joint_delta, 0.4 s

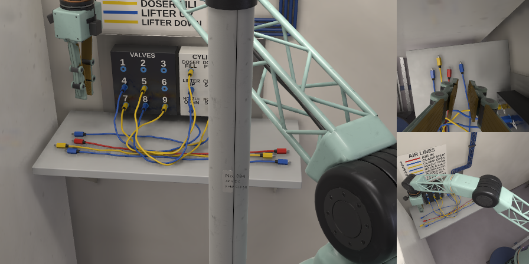R joints -39 62 52 1 65 -37, 842 668 153, 0 3 -100, 97 -26 -1, 22. Torso joints 244. Camera -681 174 856, 87 10 -48, 10 -99 -1

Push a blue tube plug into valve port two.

R492550479505470396500
